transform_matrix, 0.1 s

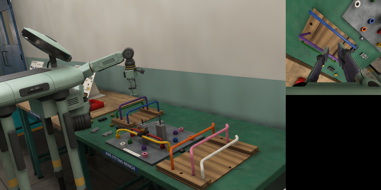R 661 85 186, 0 0 -100, -81 -59 0, 26. Base. Camera -365 -1365 652, 58 77 -27, 77 -62 -13
matrix: 0.591 -0.806 0.001 0.661 -0.806 -0.591 -0.003 0.085 0.003 0.001 -1.000 0.186; gripper: 0.026
base: 0.000 0.000 0.000

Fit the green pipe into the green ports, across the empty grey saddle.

matrix: 0.722 -0.692 0.001 0.672 -0.692 -0.722 -0.004 0.104 0.004 0.003 -1.000 0.188
